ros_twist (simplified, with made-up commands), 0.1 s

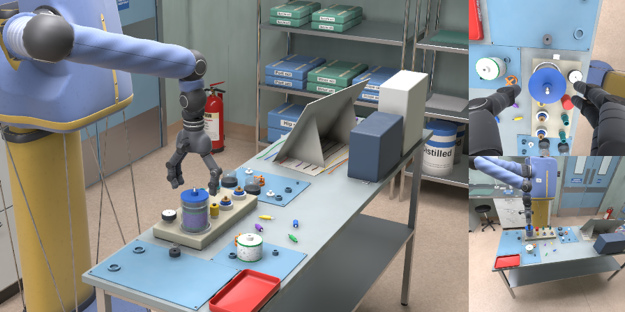R 668 -216 143, 0 0 -100, -100 0 0, 98, tips 0 -61 177, 15 59 178, -15 59 178. Base. Camera 1767 -1875 1052, -46 80 -38, 87 50 0

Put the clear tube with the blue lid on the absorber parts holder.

twist: {linear: {x: 0.001, y: -0.001, z: -0.081}, angular: {x: 0.00, y: 0.00, z: 0.00}}
gripper: {position: 0.099}
thumb: {thumb_x: 0.000, thumb_y: 0.000, thumb_z: 0.000}
index: {index_x: 0.000, index_y: 0.000, index_z: 0.000}
middle: {middle_x: 0.000, middle_y: 0.000, middle_z: 0.000}
cmd_vel: {linear: {x: 0.000, y: 0.000}, angular: {z: 0.00}}
